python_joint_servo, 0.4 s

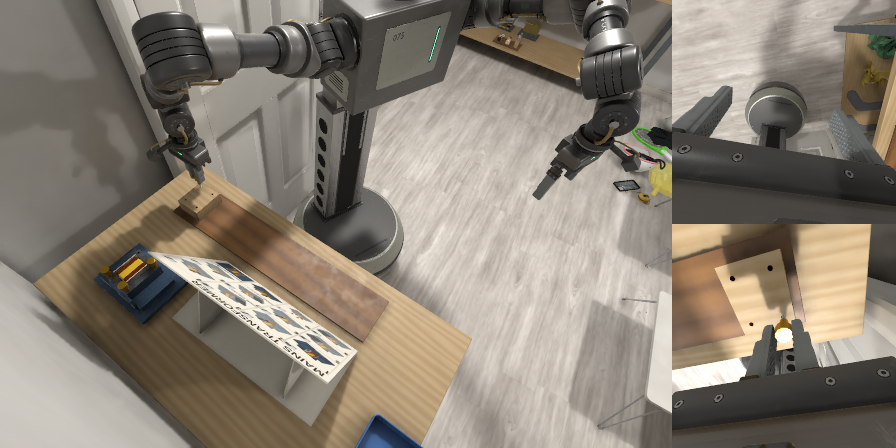R joints 143 59 82 126 44 -1 -29, 5 -610 95, 0 0 -100, -93 -37 0, 19. L joints 118 -2 -120 63 -75 39 152, 611 70 279, 0 0 -100, 0 -100 0, 110. Torso joints 745. Base. Camera 785 -710 901, -45 36 -82, 54 84 7
right.servo_j([2.492, 1.027, 1.423, 2.202, 0.776, -0.016, -0.501])
right.gripper.move(0.019)
left.servo_j([2.061, -0.038, -2.101, 1.098, -1.316, 0.681, 2.661])
left.gripper.move(0.110)
torso.move(0.745)
base.move(0.000, 0.000, 0.000)

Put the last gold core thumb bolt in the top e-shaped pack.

right.servo_j([2.499, 0.943, 1.322, 2.235, 0.838, 0.069, -0.534])
right.gripper.move(0.000)
left.servo_j([2.061, -0.037, -2.100, 1.098, -1.316, 0.680, 2.661])
